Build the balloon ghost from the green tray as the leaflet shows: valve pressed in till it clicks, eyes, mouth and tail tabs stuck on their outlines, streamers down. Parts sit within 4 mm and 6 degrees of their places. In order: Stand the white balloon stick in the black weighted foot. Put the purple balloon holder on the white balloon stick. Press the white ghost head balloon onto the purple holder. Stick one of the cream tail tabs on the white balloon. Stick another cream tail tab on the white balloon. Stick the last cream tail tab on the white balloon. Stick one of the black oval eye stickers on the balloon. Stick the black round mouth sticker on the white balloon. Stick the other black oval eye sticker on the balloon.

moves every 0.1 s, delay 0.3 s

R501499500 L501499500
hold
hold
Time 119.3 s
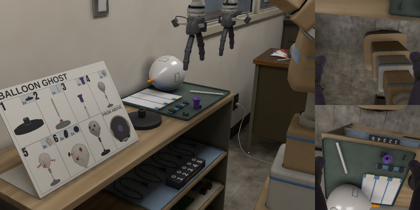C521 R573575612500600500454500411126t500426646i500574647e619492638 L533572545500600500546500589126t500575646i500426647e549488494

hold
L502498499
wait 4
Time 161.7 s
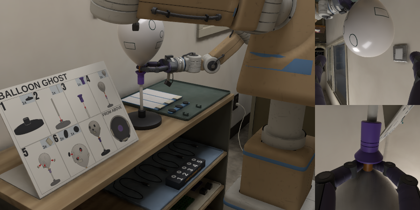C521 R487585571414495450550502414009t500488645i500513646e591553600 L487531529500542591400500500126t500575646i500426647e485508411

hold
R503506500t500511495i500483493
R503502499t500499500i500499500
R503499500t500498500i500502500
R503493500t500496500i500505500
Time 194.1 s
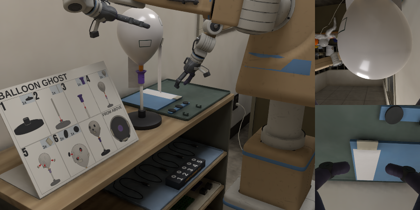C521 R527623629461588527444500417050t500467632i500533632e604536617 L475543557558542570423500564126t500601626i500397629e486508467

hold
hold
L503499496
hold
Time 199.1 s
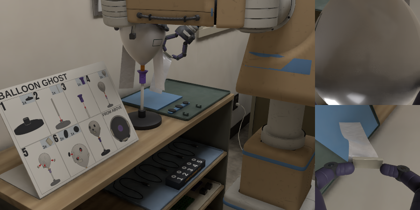C521 R513587641432573488428431489035t500474630i500525631e607529620 L487549572507552585400500508126t500591634i500410636e482517457

R499489477472514504500 L501499499500482500500
R500488471472514503500 L500499499500482500500e506494516
R501486465472514503500e523524499 L500499499500482501500
R503485460472514503500 L501499499500483501500
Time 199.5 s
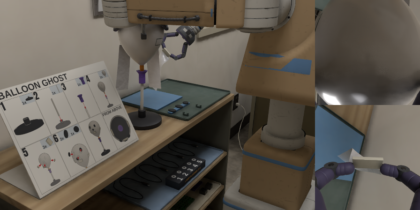C521 R511584634424560476435431533035t500474630i500525631e611535620 L487549572485552584402501482126t500591634i500410636e482517460

R505484455471513502500 L501499499500482500500
R506482450471513502500 L500499499500482500500
R506481446471514503500 L500499499500482500500
R507480441471514503500 L500499498500482500500
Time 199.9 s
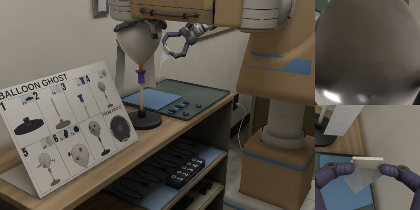C521 R512577617416546471449452571035t500474630i500525631e622547618 L486549572463552578410500457126t500591634i500410636e486514469

R508480439472514503500 L501499498500482500500e524487533
R507482443473514504500 L501499499499484500500e525484531
R504483450475514505500 L501499499499487501500e523485524
R493486468484509504500 L501499498500493500500
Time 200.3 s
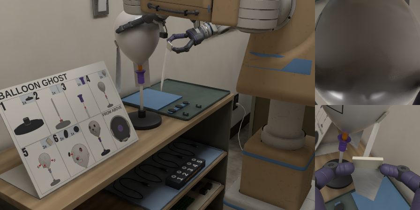C521 R514569594409532474468486594035t500474630i500525631e632560611 L486549572445551566423501436126t500591634i500410636e494511481

R483490483493504502500 L500499497500497500500
R485494493498501501500 L499499498
R495497497
hold
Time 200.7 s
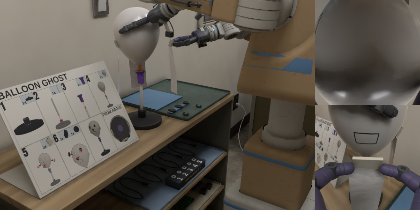C521 R511563579404521481482510598035t500474630i500525631e630570602 L485549572437551559432500427126t500591634i500411636e500507488

hold
hold
hold
R499499498 L499499498
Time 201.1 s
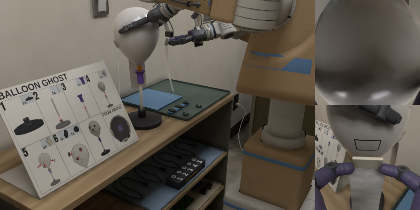C521 R510563579404520481482510598035t500474630i500525631e629570602 L486549572437551559432500427126t500591634i500411636e500507488

L498499498
hold
R500499499
hold
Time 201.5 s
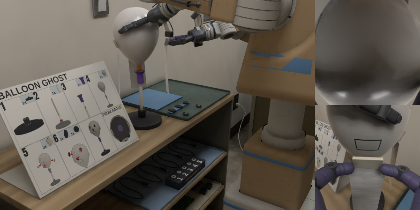C521 R510563579404520480482510598035t500474630i500525631e628570602 L485549572437551559432500427126t500591634i500411636e500507488

hold
R493497497501500499500
R485494495502500498500
R484494496
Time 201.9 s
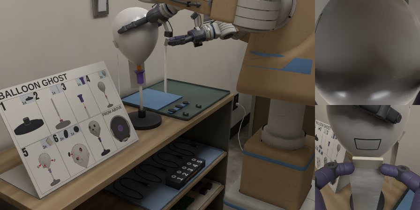C521 R510563579404520480482510598035t500474630i500525631e628570602 L485549572437551559432500427126t500591634i500411636e500507488

R487495496501499499500
R490495497 L501499499
R493496497500500500500
R494496497
